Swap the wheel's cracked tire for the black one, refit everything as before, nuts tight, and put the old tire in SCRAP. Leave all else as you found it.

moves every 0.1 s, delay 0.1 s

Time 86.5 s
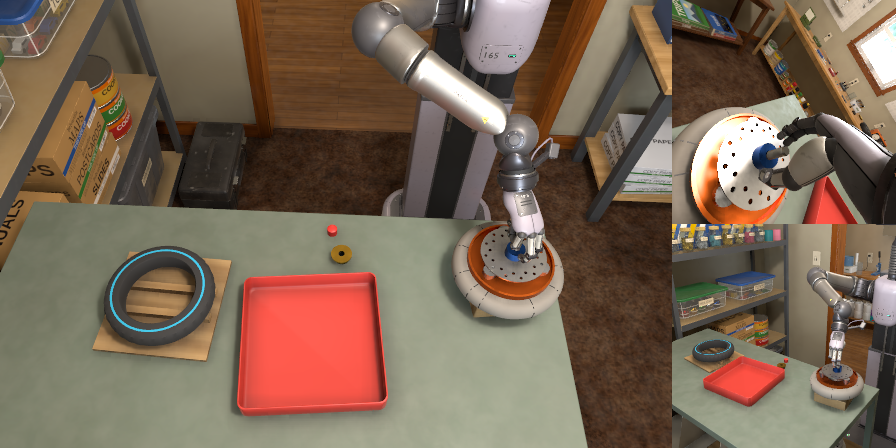C554 R581706387500600500525501403044t513511604i520567605m505568605r492534555e517642454

hold
Rt500504500i500496500m500496500
R501500501t500508500i500493500m500492500
Rt500505500i500498500m500498500r500500499
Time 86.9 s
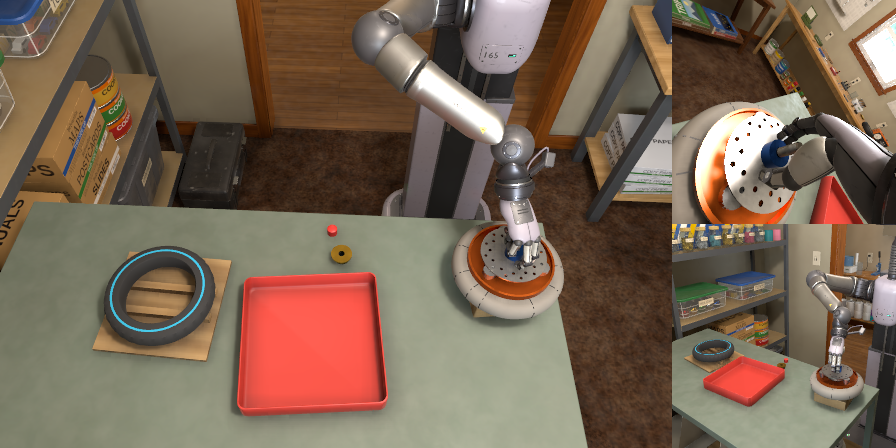C554 R581710387500600500525501403042t513512604i520566605m505567605r492534555e517645454

Rt500502500i500498500m500498500r500499500
Rt500504500i500496500m500495500
Rm500495500
Rt500504500i500496500m500496500
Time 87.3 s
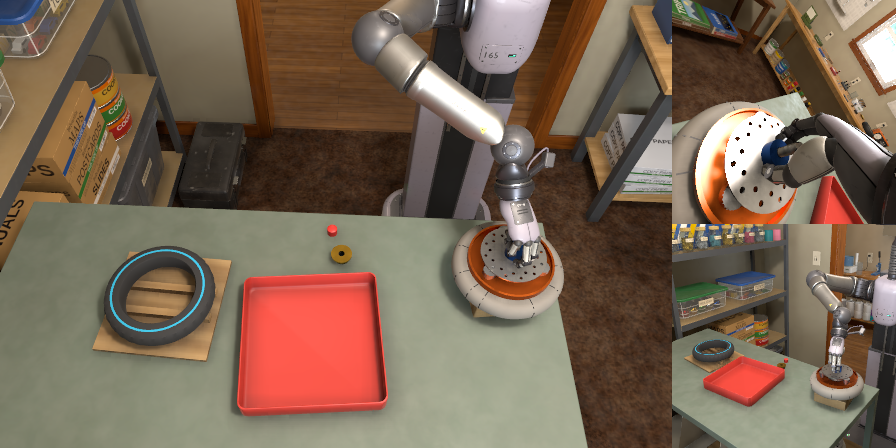C554 R581710387500600500525501403032t513517604i520561605m505561605r492533555e517645454

Ri499500500m500499500r500501500
Rt500508499i499498500m500497499r500501498
Rt501512497i499496499m500495498r500500497
Rt501512497i500495499r500500497
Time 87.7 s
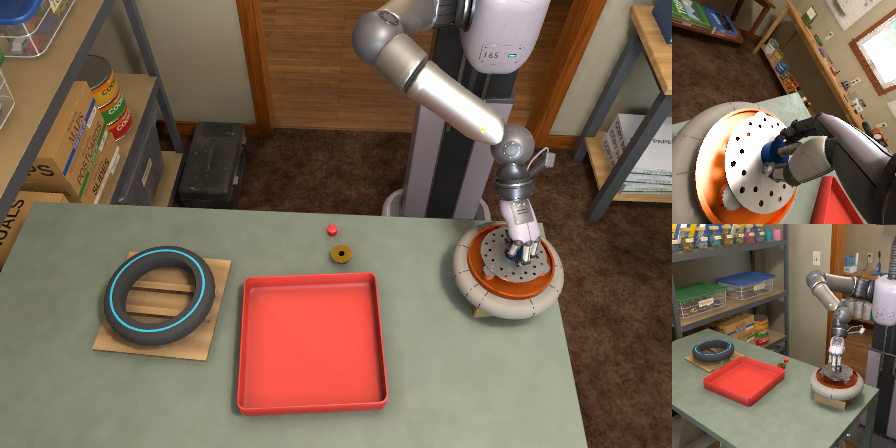C554 R581710387500600500525501403027t513519605i520560605m505559605r492534554e517645454

Rt501513497i500492499m500492498
Ri499492498r500500498
Rt501513497i499492498r500500498
Rr500500498
Rt501515496r500500498
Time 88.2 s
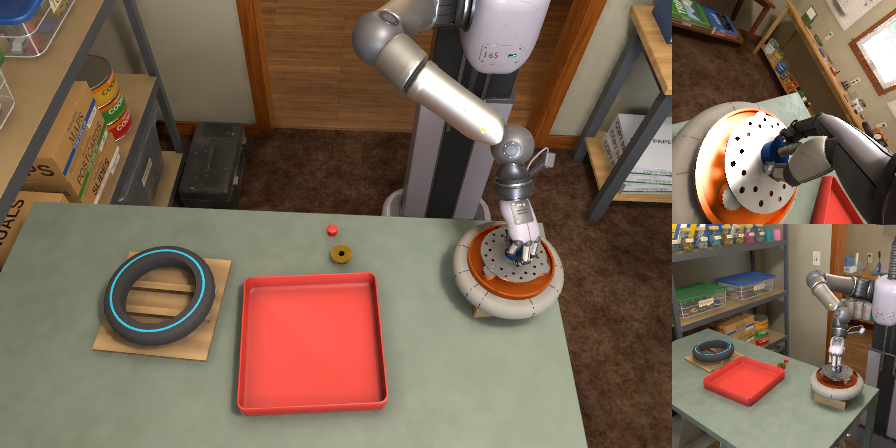C554 R581710387500600500525501403026t513520604i520559605m505558605r492534551e517645454

Rr500500498
R501497501r500501498
R501486501
R501473501
R501461501
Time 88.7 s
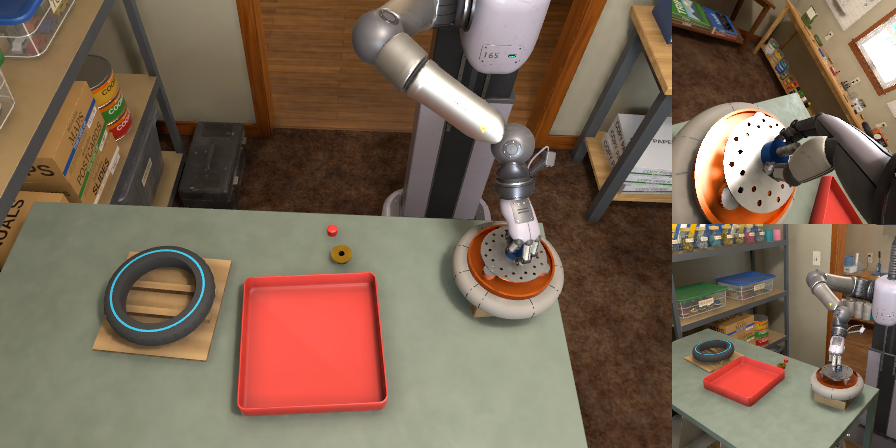C554 R581708387500600501525501403026t513520604i520559605m505558605r492535548e517644454

R501456502r500501499
R499461502499499500500
R495471504500497500500
R485488509500494500500e481501512
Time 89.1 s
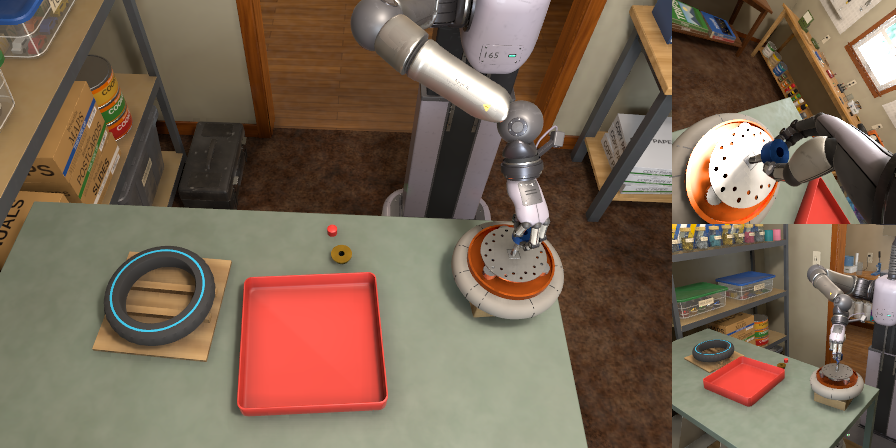C554 R580696388500600500525500403026t513520604i520559605m505558605r492536547e516639456

R474503515500491500500e469510517
R460519521500486500500
R449531526500482500500
R443540529500479500500
